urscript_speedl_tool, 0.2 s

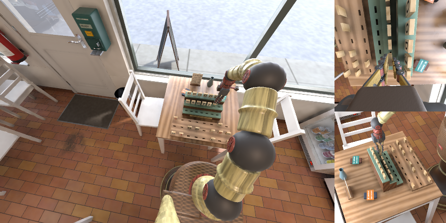R 409 832 589, 0 100 -2, 17 2 98, 11. Base. Camera 1757, 0 86 50, 100 0 0

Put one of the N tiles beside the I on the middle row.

speedl(in_tool([0.001, 0.002, 0.040, 0.00, 0.00, 0.00]), a=5)
rq_move(255)
set_base([0.000, 0.000, 0.00])
